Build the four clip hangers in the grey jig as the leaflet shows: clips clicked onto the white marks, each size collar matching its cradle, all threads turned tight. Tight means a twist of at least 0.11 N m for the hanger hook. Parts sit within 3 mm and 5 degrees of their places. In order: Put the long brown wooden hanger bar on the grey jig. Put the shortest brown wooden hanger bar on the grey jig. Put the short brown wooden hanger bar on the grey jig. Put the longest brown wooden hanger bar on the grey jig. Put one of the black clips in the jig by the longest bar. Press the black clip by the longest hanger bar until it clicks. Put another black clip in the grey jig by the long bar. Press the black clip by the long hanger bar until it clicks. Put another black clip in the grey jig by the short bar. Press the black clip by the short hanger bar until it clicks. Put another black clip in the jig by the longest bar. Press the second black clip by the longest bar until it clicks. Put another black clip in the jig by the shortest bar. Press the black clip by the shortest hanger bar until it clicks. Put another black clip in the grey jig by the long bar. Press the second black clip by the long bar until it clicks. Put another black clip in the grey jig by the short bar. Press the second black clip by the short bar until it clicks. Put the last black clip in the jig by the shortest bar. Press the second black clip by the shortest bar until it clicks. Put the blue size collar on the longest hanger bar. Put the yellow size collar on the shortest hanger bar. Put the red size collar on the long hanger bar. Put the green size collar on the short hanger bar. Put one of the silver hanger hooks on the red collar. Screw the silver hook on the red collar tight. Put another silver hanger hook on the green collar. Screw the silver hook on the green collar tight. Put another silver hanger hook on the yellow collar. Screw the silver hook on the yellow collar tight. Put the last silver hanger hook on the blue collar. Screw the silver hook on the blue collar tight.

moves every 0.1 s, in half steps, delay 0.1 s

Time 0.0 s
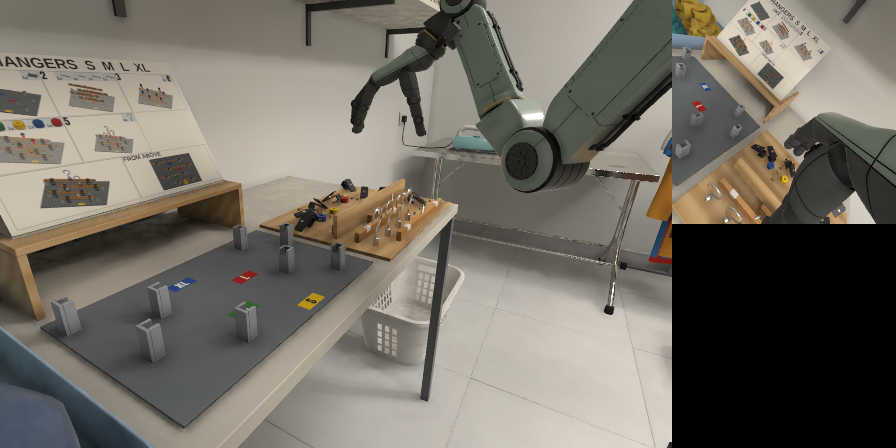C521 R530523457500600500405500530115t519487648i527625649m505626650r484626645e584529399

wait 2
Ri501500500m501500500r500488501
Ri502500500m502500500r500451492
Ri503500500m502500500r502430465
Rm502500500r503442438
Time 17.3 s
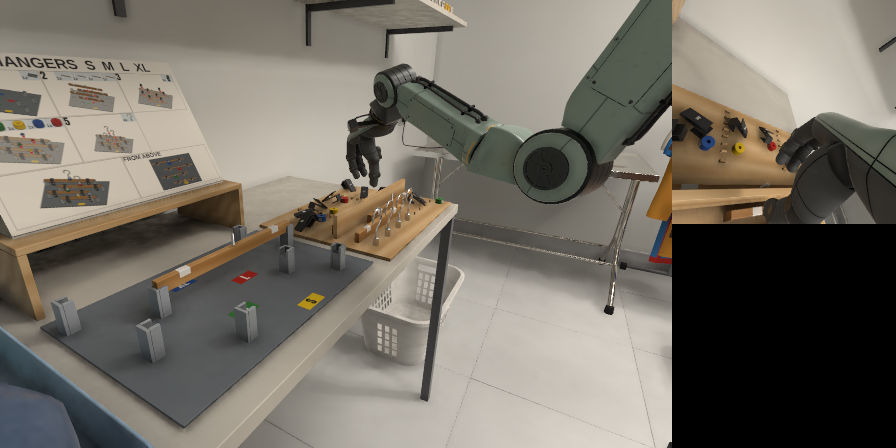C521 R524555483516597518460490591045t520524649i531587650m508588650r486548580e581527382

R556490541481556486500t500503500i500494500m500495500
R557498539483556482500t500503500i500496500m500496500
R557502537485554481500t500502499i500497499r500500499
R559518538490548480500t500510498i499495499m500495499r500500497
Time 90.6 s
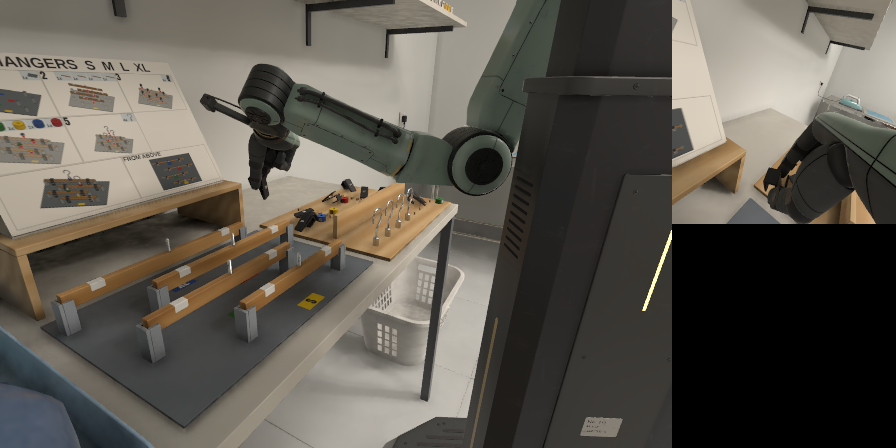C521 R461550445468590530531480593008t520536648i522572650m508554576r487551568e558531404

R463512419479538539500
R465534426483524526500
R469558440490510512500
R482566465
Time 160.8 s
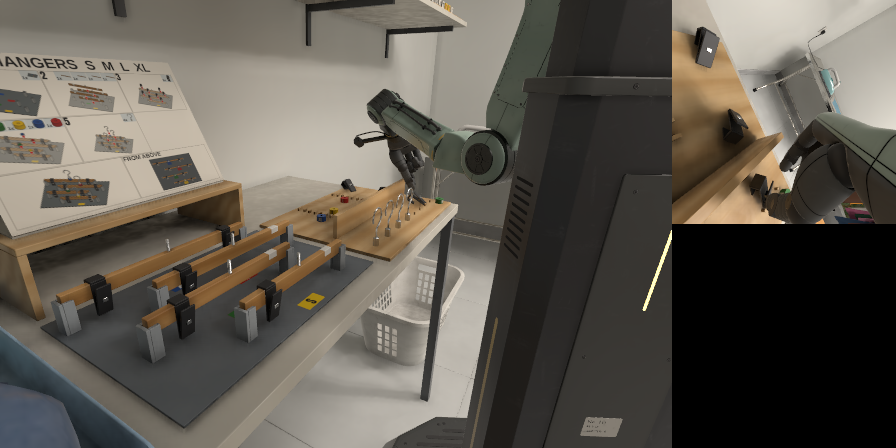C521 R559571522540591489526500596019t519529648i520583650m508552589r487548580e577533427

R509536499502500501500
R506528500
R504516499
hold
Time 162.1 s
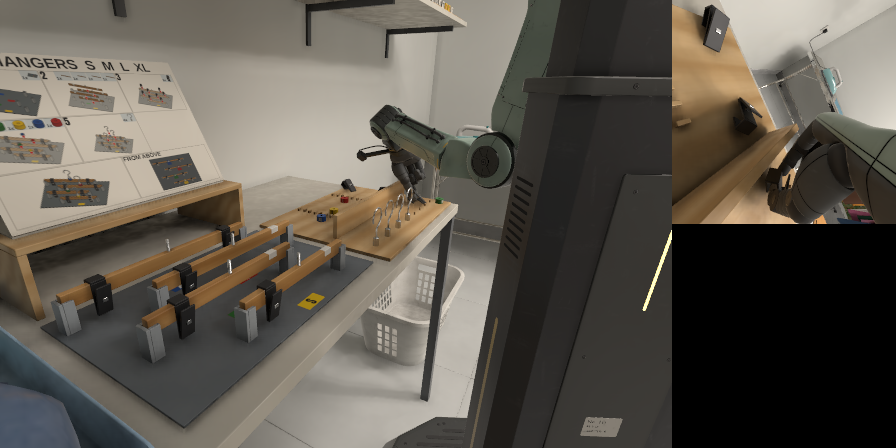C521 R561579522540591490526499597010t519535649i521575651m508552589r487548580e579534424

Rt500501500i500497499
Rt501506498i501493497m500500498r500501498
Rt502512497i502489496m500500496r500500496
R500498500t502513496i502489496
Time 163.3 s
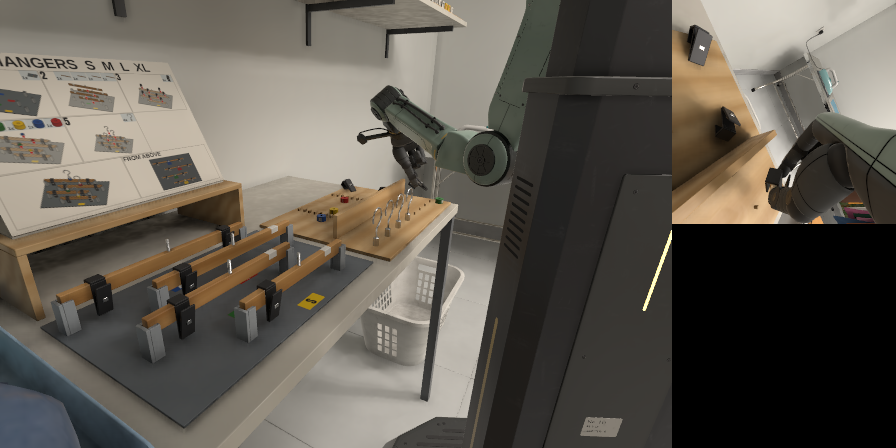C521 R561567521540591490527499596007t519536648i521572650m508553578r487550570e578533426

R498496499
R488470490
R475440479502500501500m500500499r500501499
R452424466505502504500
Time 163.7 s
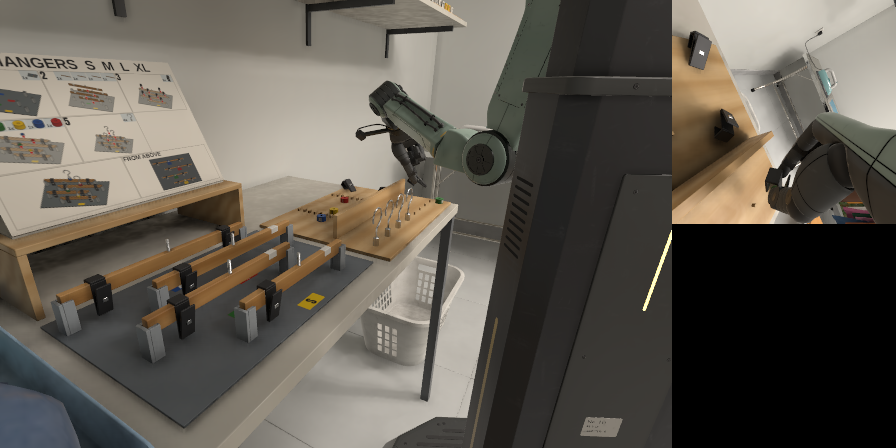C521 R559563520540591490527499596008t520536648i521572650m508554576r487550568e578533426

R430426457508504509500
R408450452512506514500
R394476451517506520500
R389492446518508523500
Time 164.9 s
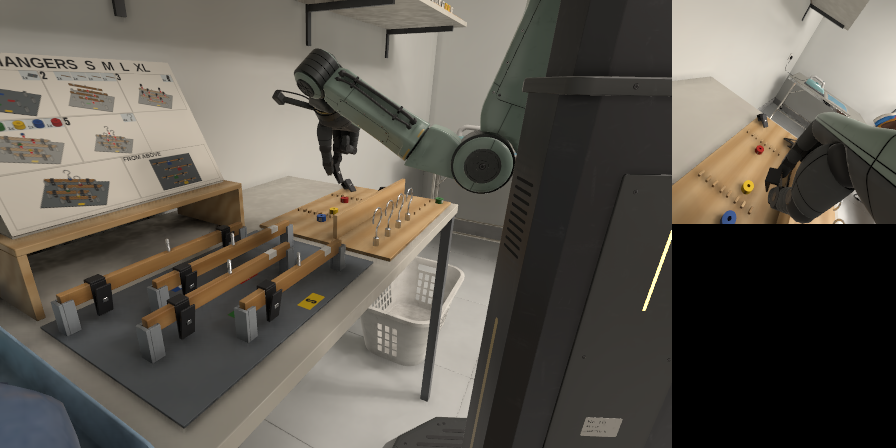C521 R499549478496598519544485588008t520536648i521572650m508554576r487551567e567533414

R435504393509508532500
R450504386508508534500
R462504381506506535500
R471504380505506537500
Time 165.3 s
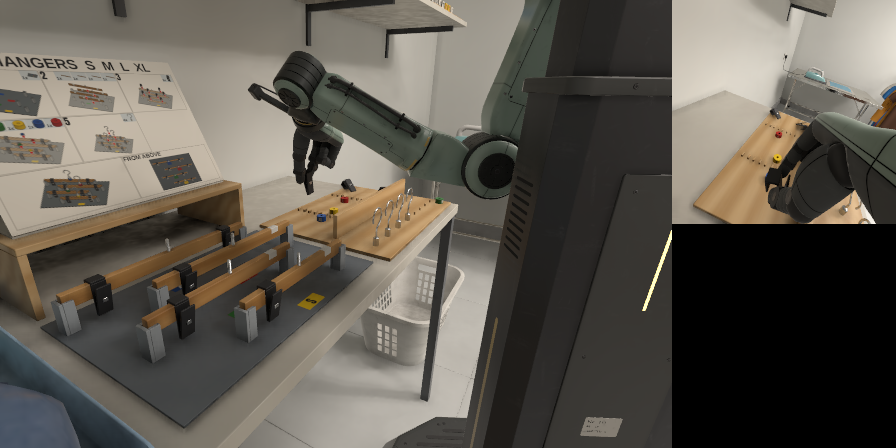C521 R485550454474592528553489584008t520536648i521572650m508554576r487551567e567533408

R475510381503506537500
R468538402500504525500
R462564429498502512500
R472568462499500504500
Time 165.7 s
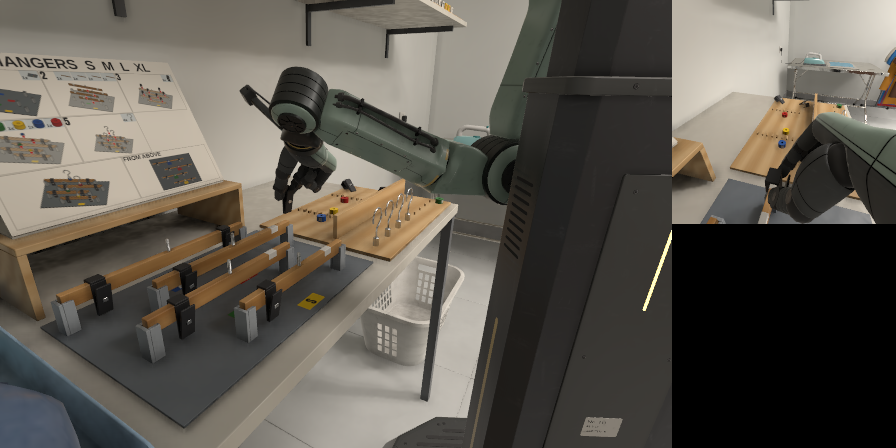C521 R477555432456584533557498582008t520536648i521572650m508554576r487551567e569534402

R490560486
R501536498
hold
hold
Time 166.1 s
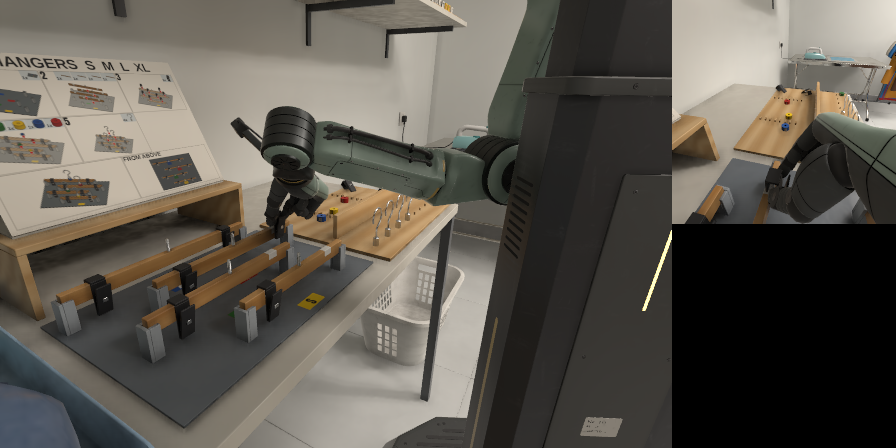C521 R475565428455583532557499582008t520536648i521572650m508554576r487551567e569533401

hold
R492506504499498502500
R489512509
R493514508501498503500
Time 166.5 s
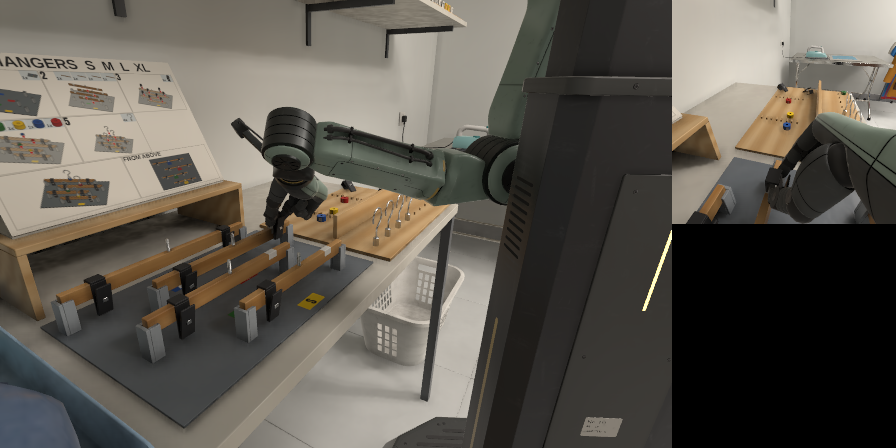C521 R474566429454583532557500582008t520536648i521572650m508554576r487551567e569533401

R497514503
R500510500
hold
R500502500
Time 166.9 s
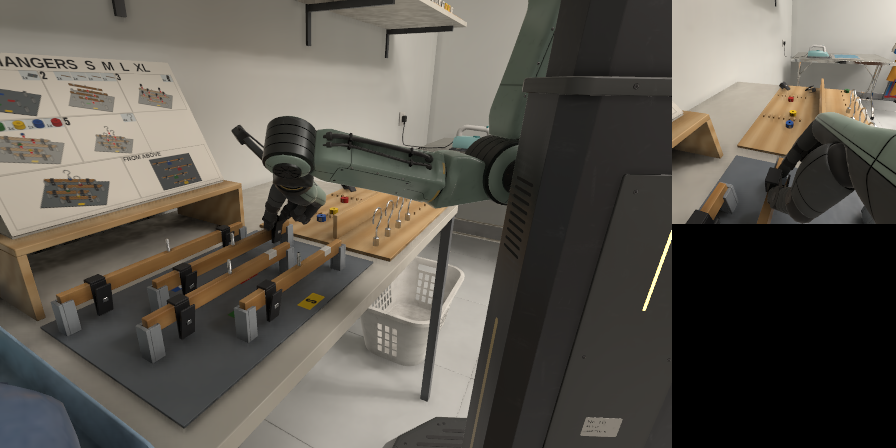C521 R473568430453582532556500583008t520536649i521572650m508554576r487551567e569533401

hold
Rt500509498i501491498
R499502502501500498500t500503499i500497499
Rt500499500i500500499
Ri500500499
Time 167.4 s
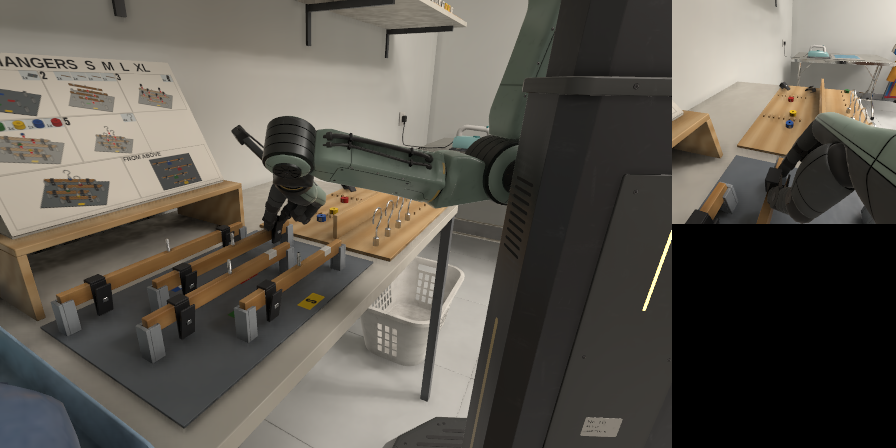C521 R473568430453583532556500583009t520536648i521573650m508554576r487551567e569533401

Rt500499500i500501500
Rt500498500
Rt500496500i500502500
Rt500495500i500503500
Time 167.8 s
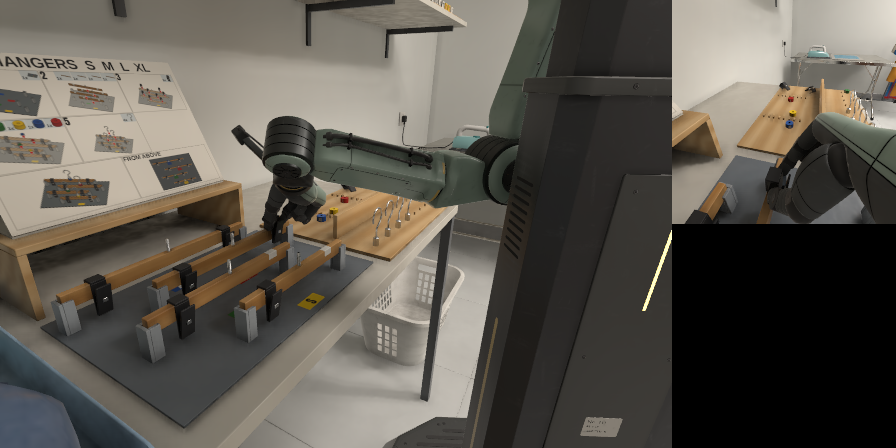C521 R473568430453583532556500583010t520535648i521575650m508554576r487551567e569533401

Rt500494501
Ri500501500
Rt500495501
R498490499t500492501i499504500m500499503r500499503
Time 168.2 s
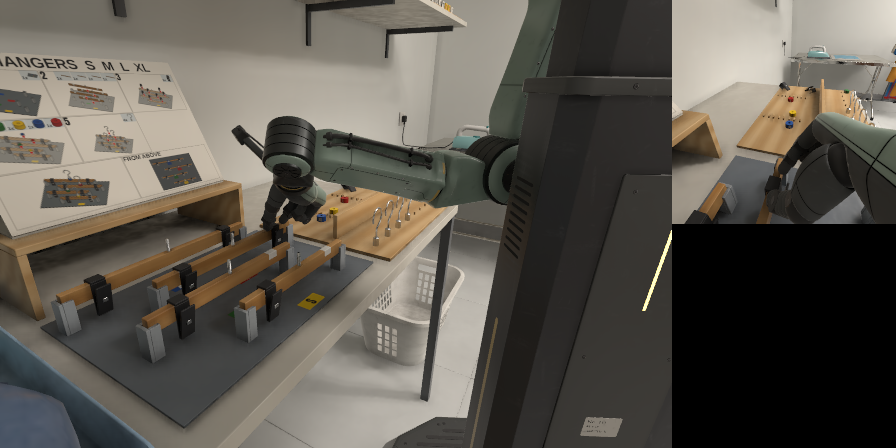C521 R473568430453583532556500583014t520532648i521578650m508554576r487551567e569533401

R498466499t499491501i499505500m500500505r500498507
R497454503501498496500t499498500m500499509r500497508
R496462507500490487500t500503500r500499507
R494476511500482479500m500501505r500500505
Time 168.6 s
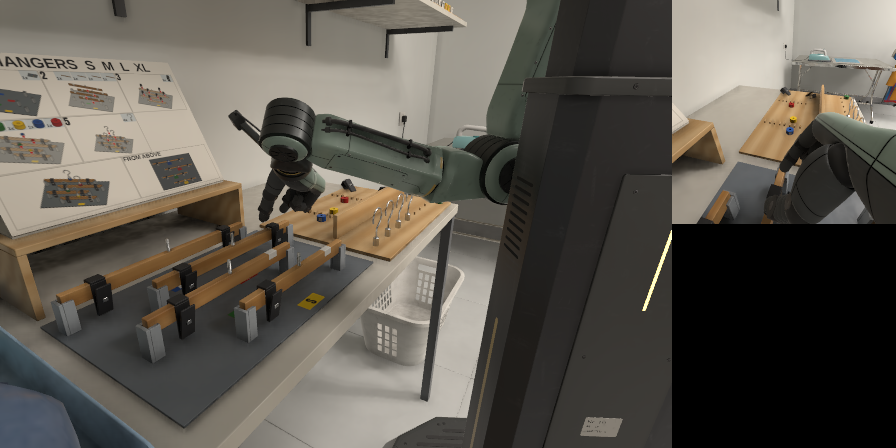C521 R473561430455584531554498584023t520526649i520583650m508553583r487548575e568533401

R491488514500476475500t500503500m500500503
R491496514500474475500m500500503r500500502
R491500514499474477500
R494500513497474476500m500500502
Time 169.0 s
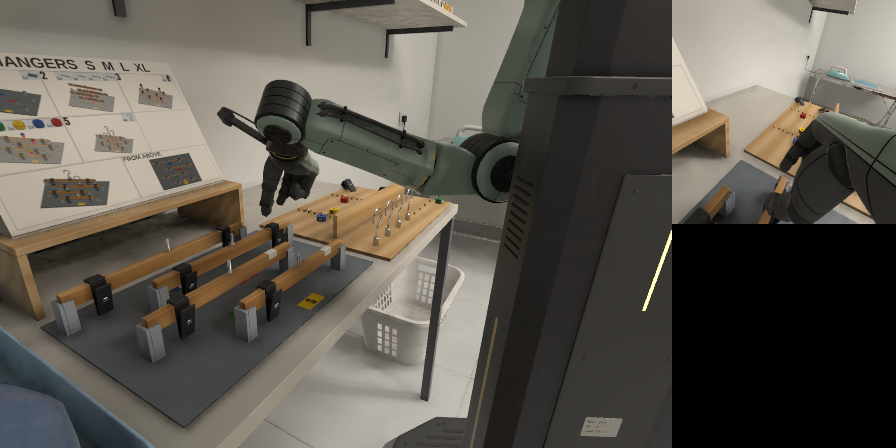C521 R472559433467591523537490592020t520529649i520583650m508552587r487549579e566533402

R494500513495474475500m500500502
R491498514495472477500
R491498514494472479500
R493498515494472479500
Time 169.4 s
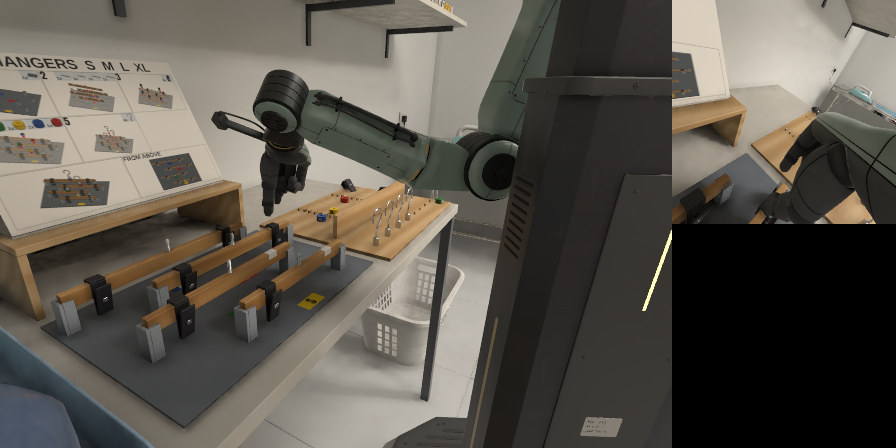C521 R470559435480597514515489598019t520529649i520583650m508552589r487549579e564532403

R493500515492472481500
R491500514492472481500
R491500514492472481500
R494506511490476484500
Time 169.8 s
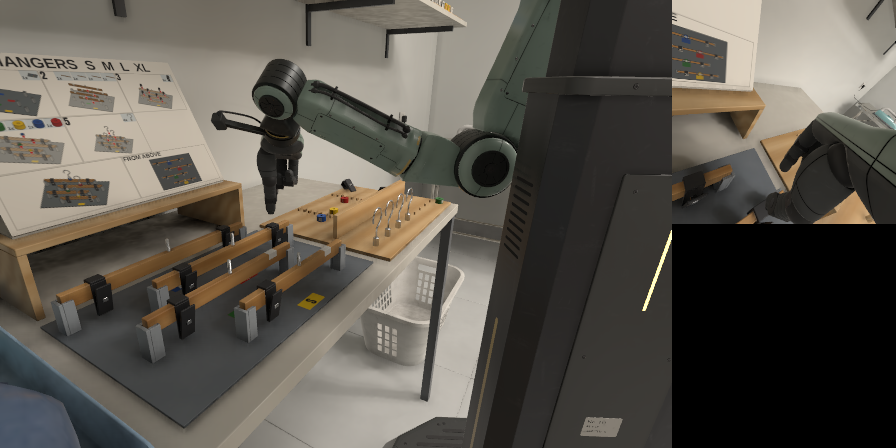C521 R469559438494600505492495600019t520529649i520583650m508552589r487549579e562532405

R496520507494484492500
R499532504497492495500
R500534500
R500532500
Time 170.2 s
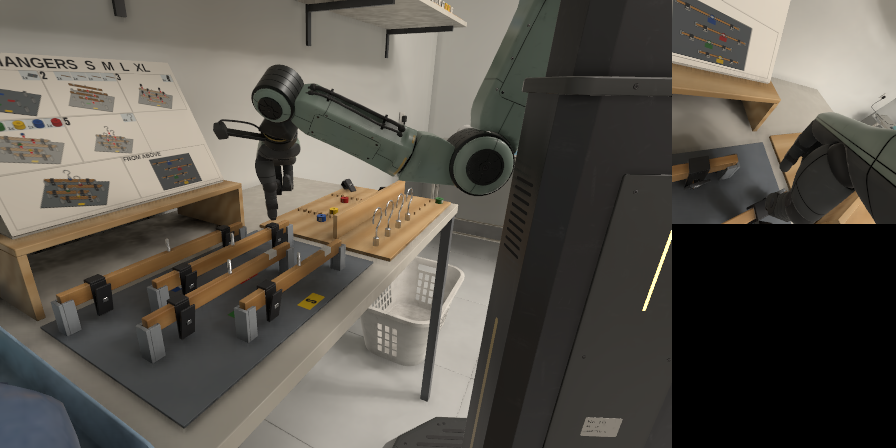C521 R469564439501600500481500598019t520529649i520583650m508552589r487549579e561531407

R500528500
R504528501
R504528501t501500500
Rt501500500
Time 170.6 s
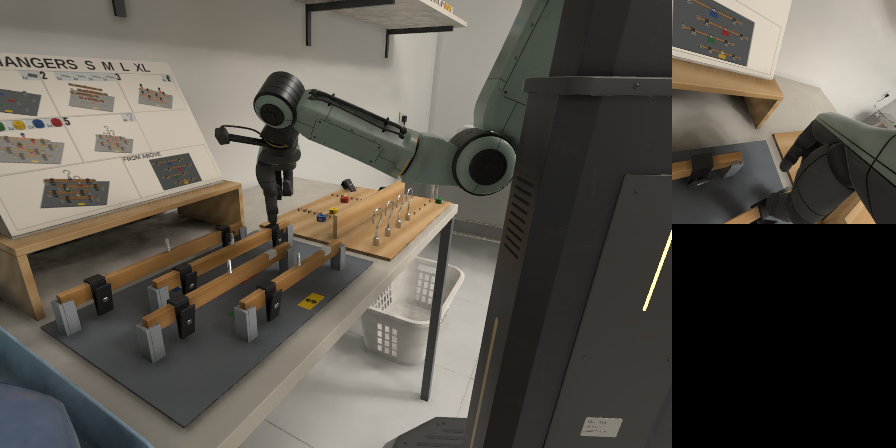C521 R469566439500600499481501598019t519530649i520583650m508552589r487549579e561531407

hold
hold
R504500501t501501501i500498500
R506476506505500497500t501501500i500497499
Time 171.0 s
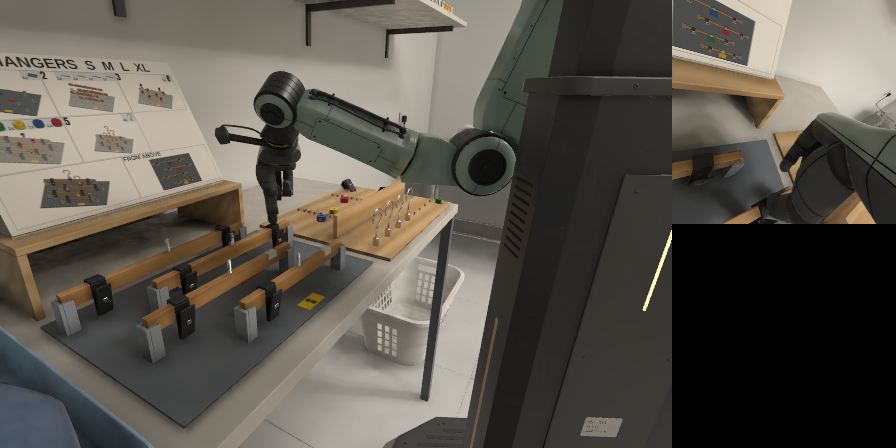C521 R469566439500600498481502598018t519530648i520583650m508552589r487549579e561532407

R519460527506488500500t500506499i501492498m500500497r500500498
R539460550505472497500t501511498i502488498m500499496r500500496
R559478573506460495500t500499501i500502501m500500501r500500501
R566494588506454495500
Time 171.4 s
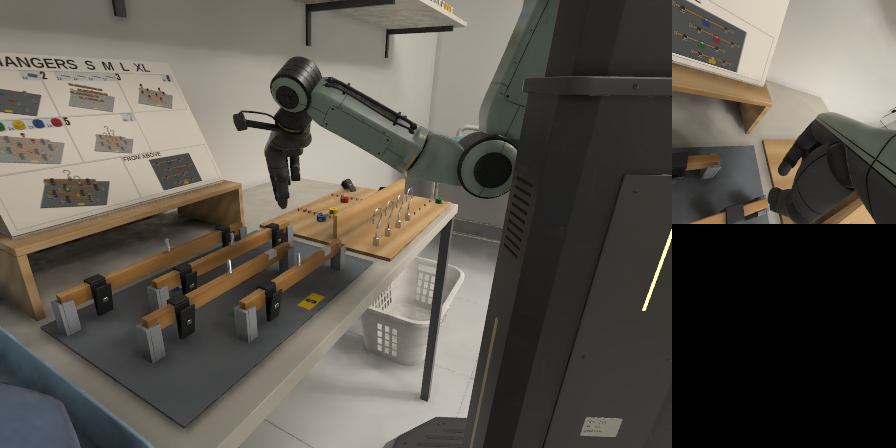C521 R475559447502600501467499594006t520538647i522573648m508552586r487549577e566533408

R566502590504454495500t499494501
R562504583504456495500i499502500
R559502578504458493500
R560502576504460493500
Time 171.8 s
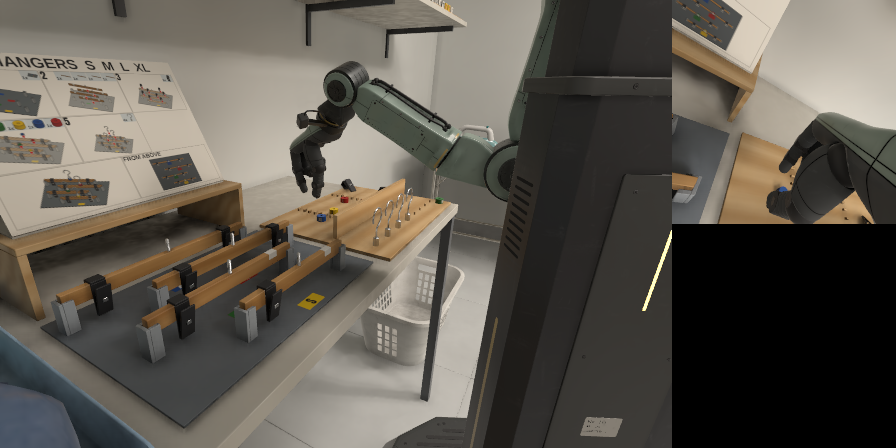C521 R489560466506600505436500577016t519531649i520580650m508552590r487549580e580535410

R558502575504462495500
R556504575504462495500
R556502575502460492500
R557502577503460490500
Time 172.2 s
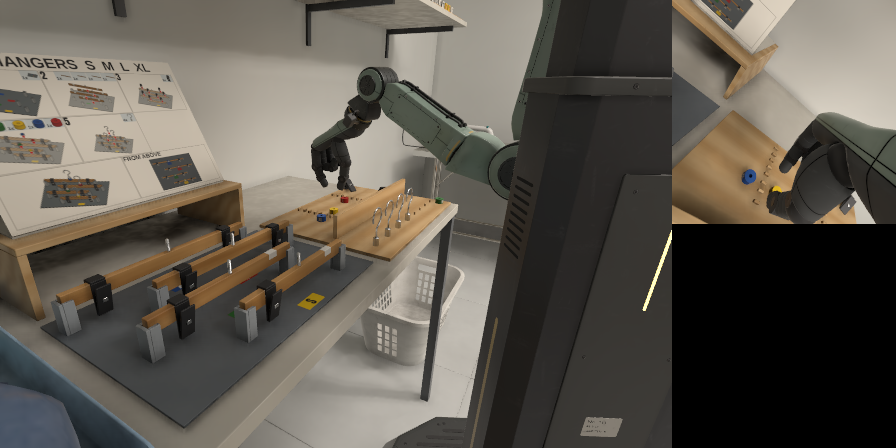C521 R502560483508599509416502555016t519531649i520580650m508552590r487549580e584536411

R560502582503458490500
R564502588501456490500
R568504591500452487500
R569504593500452485500
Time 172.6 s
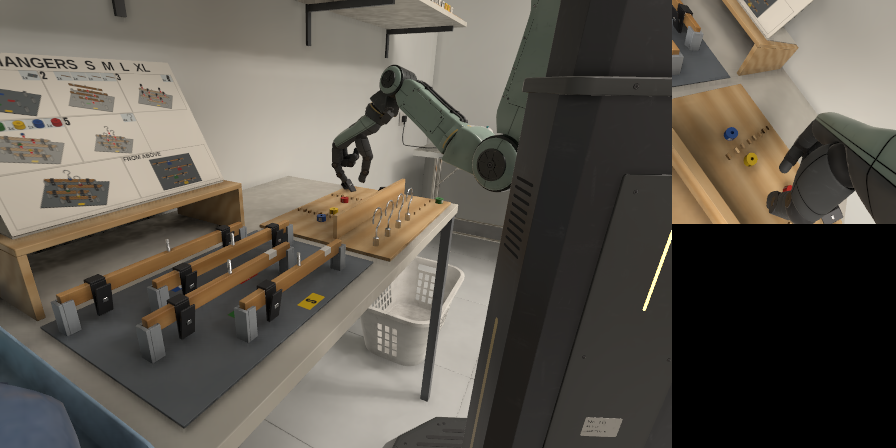C521 R516561501511599513403508524016t519531649i520580650m508552590r487549580e581534421

R569502593500452485500
R570502591498452487500
R570502591498454487500
R557508577500460487500
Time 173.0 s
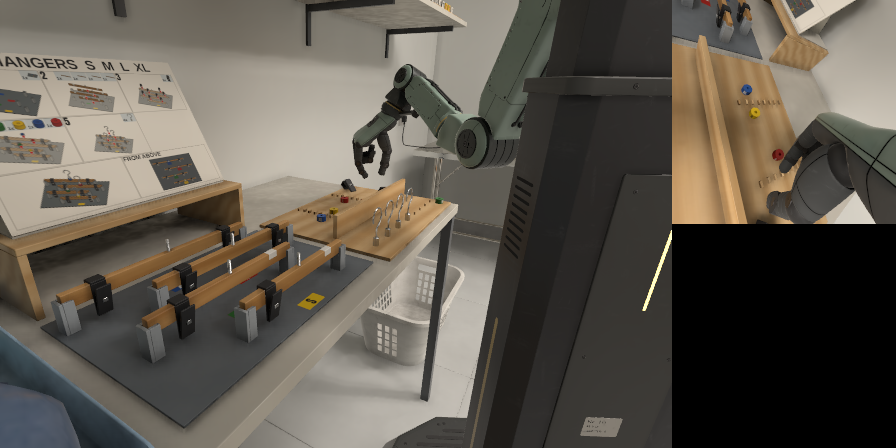C521 R532562522515597517402517487016t519531649i520580650m508552590r487549580e578529441

R539522550499474489500
R519524525500486494500
hold
hold
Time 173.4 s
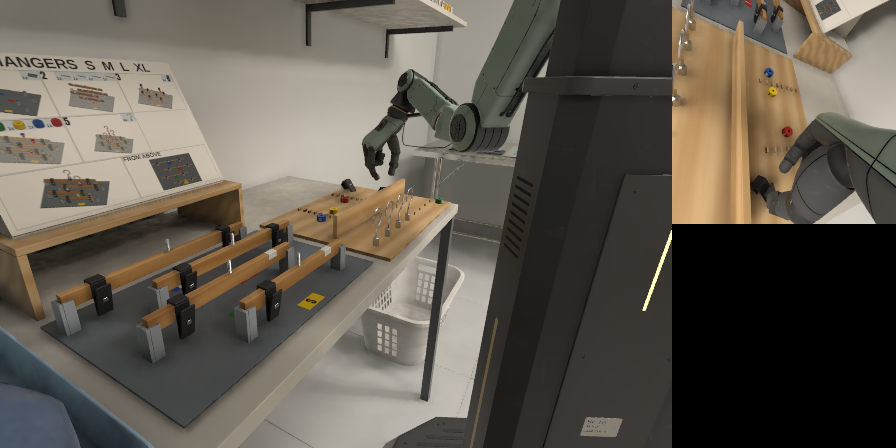C521 R539565532517597519407522469016t519531649i520580650m508552590r487549580e578523454

hold
hold
R502524501503496499500
R502546501505492497500
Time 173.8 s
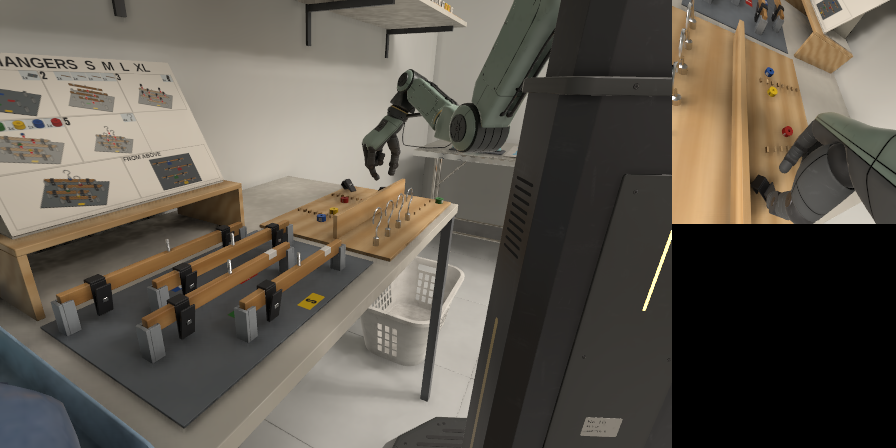C521 R539566532517597520407523470016t519531649i520580650m508552590r487549580e578523454

R503552503503492497500
R503546503503494499500
R503538503503496499500
R503528503
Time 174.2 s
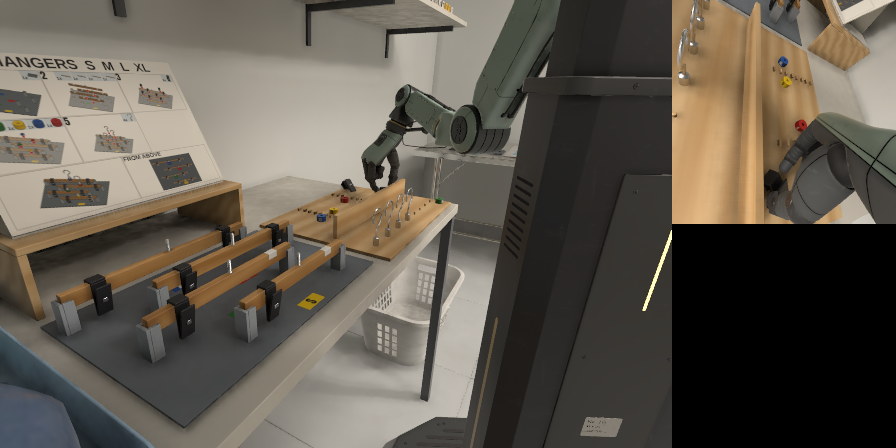C521 R540577533518596522410525465016t519531649i520580650m508552590r487549580e578523453

R501514503
hold
hold
hold
Rt500504500i500497500
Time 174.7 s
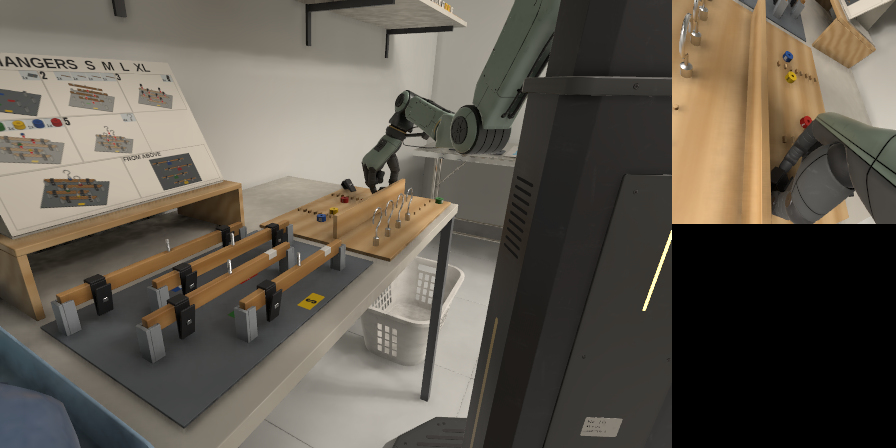C521 R540579533518596523410525465016t519531649i520580650m508552590r487549580e578524453

Rt500505500i500496500
Rt500505500i500496500
Rt500504500i501496500
Rt500504500i501496500
Rt500504500i501496500
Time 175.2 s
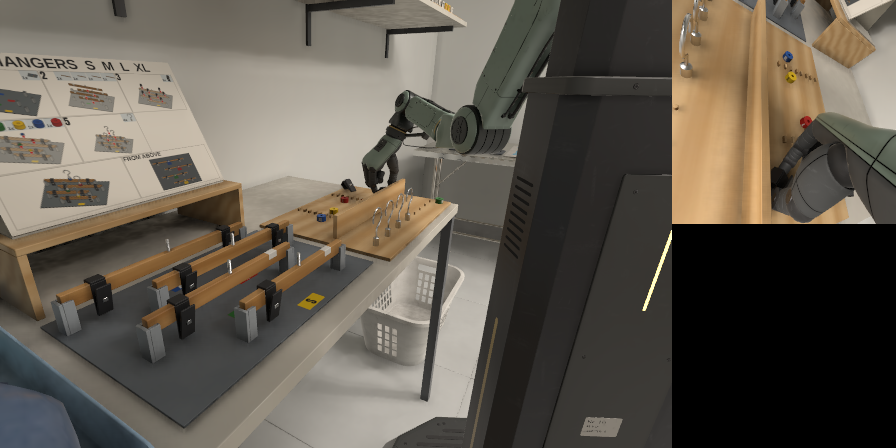C521 R540579533518596523410525465009t519537649i521576650m508552590r487549580e578524453

Rt500499500i500498500
Rt500504499i500496499m500500499r500500499
Rt501509497i501492497m500500496r500500496
Rt502514496i502488496
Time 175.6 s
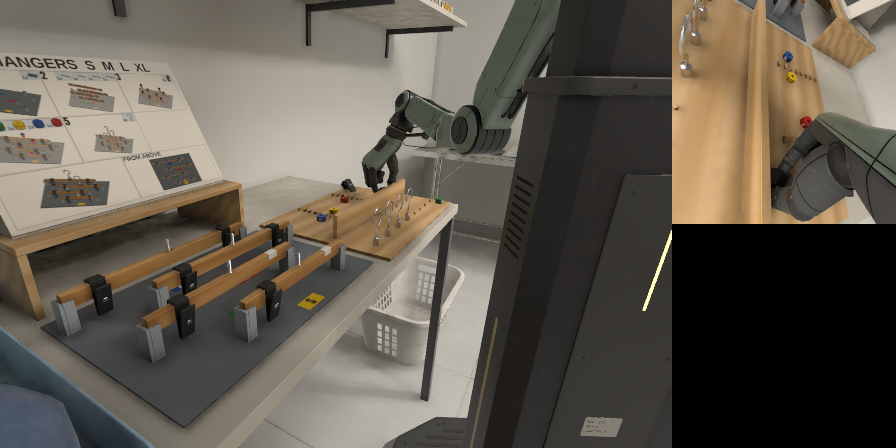C521 R540579533518596523410525465007t519537649i521574650m508552589r487549580e578524453

R500492500m500500496r500500496
R501478498499500502500t501512497m500500496r500500497
R503460499m500500496r500500497
R502444501m500500496r500500497
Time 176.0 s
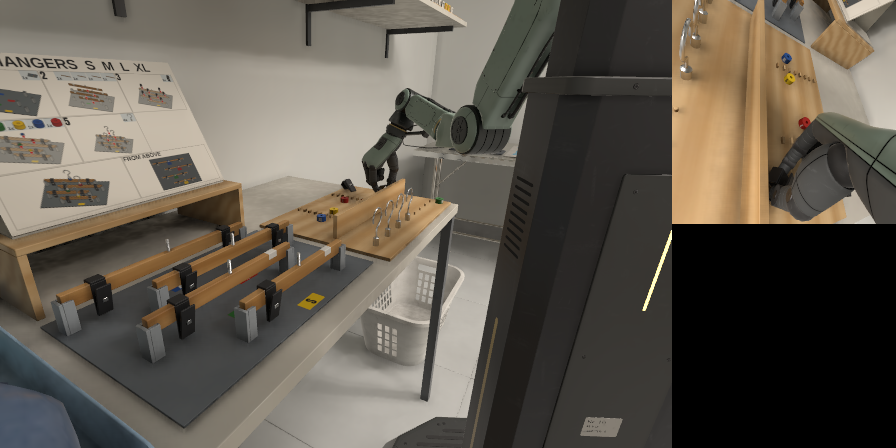C521 R540577533517596523410525465004t520539648i522573650m508553584r487549575e578524453

R500452500m500500496r500501497
R500478500
R500496500m500500497r500501497
hold
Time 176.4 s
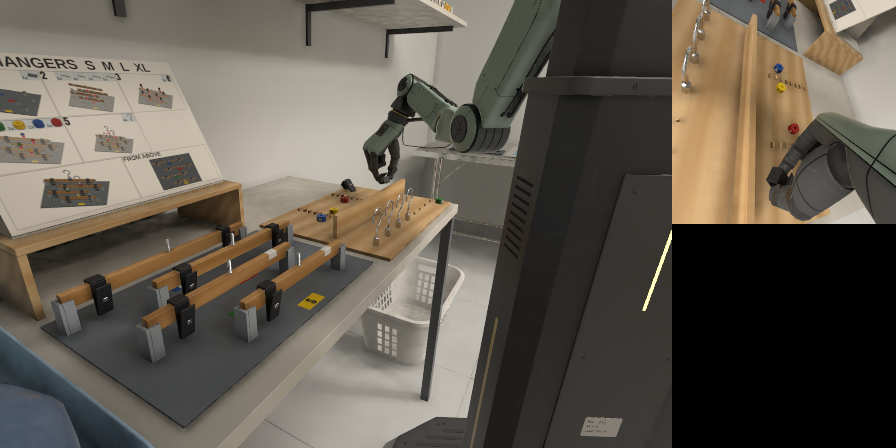C521 R540568533517596523410524465004t520540648i522573650m508553579r487550571e578523454

Rm500501497r500501497
R494492487501506504500
R479480462501516511500
R466470437503526518500
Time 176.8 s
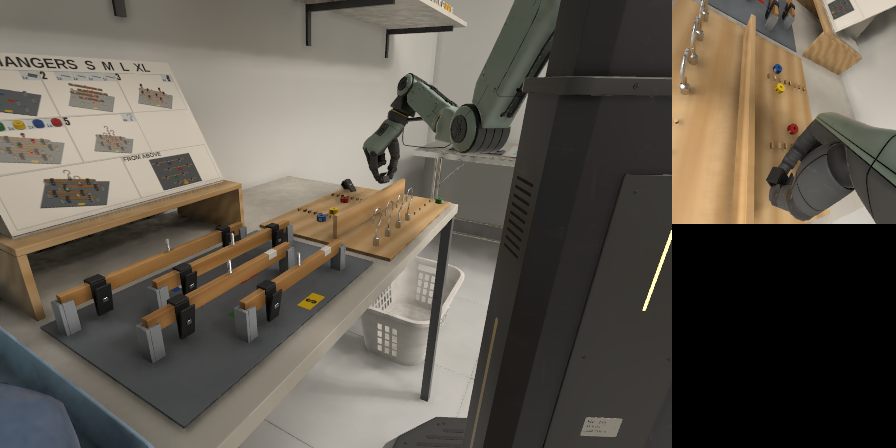C521 R540568532516596523409523467005t520540648i522573650m508554576r487551568e578524453

R457460419503536522500
R451458409502540526500
R449458404499542529500
R447462401497542528500
